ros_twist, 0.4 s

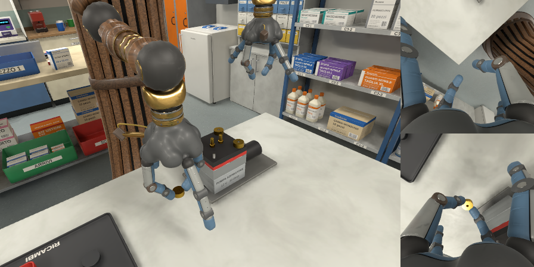R 629 112 78, 0 0 -100, -40 92 0, 20, tips 0 -20 178, 118 0 176, 0 20 177, -118 0 176. L 259 462 199, 0 0 -100, 40 -92 0, 39, tips 0 30 179, 144 0 160, 0 -29 179, -146 0 158. Camera 1040 97 472, -84 15 -52, 21 98 -5

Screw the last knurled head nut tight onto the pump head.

right_twist: {linear: {x: -0.038, y: 0.090, z: 0.187}, angular: {x: 0.00, y: 0.00, z: 0.00}}
right_gripper: {position: 0.005}
right_thumb: {thumb_x: 0.000, thumb_y: 0.000, thumb_z: 0.000}
right_index: {index_x: 0.000, index_y: 0.000, index_z: 0.000}
right_middle: {middle_x: 0.000, middle_y: 0.000, middle_z: 0.000}
right_ring: {ring_x: 0.000, ring_y: 0.000, ring_z: 0.000}
left_twist: {linear: {x: 0.000, y: 0.000, z: 0.000}, angular: {x: 0.00, y: 0.00, z: 0.00}}
left_gripper: {position: 0.039}
left_thumb: {thumb_x: 0.000, thumb_y: 0.000, thumb_z: 0.000}
left_index: {index_x: 0.000, index_y: 0.000, index_z: 0.000}
left_middle: {middle_x: 0.000, middle_y: 0.000, middle_z: 0.000}
left_ring: {ring_x: 0.000, ring_y: 0.000, ring_z: 0.000}
